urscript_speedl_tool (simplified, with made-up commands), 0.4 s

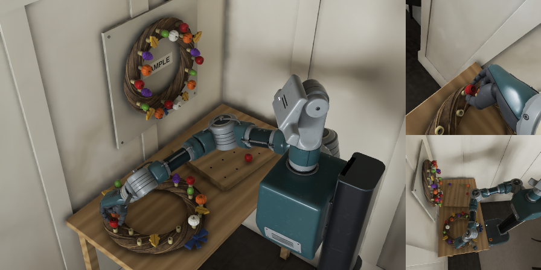R -286 1231 1089, -3 100 0, -94 -3 33, 16, tips 15 26 124, 15 69 125, 7 44 66, -10 41 59, -22 41 53. Base. Camera 1317, 0 62 78, 100 0 0

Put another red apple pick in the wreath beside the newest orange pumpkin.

speedl(in_tool([-0.001, 0.000, 0.018, 0.00, 0.00, 0.00]), a=5)
rq_move(209)
set_thumb([-0.003, -0.014, 0.002])
set_index([0.000, 0.014, 0.002])
set_middle([0.000, 0.000, 0.000])
set_ring([0.000, -0.001, -0.002])
set_little([0.000, 0.000, 0.000])
set_base([0.000, 0.000, 0.000])
